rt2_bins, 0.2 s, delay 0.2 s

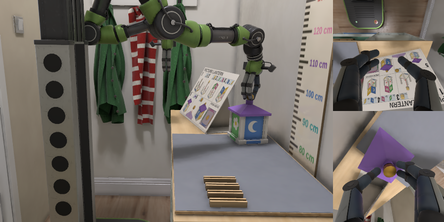R 608 21 196, -9 -11 -99, -63 -76 14, 34, tips 0 -26 145, 12 25 146, -12 25 146. L 273 305 280, 1 0 -100, 9 100 0, 41, tips 0 30 145, 12 -28 147, -12 -28 146. Base. Camera 277 -1116 395, 0 97 -23, 100 1 1

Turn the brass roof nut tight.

0 128 128 129 127 128 209 183 128 128 128 128 128 128 128 128 128 128 128 128 128 128 128 173 128 128 128 128 128 128 128 128 128 128 128 128
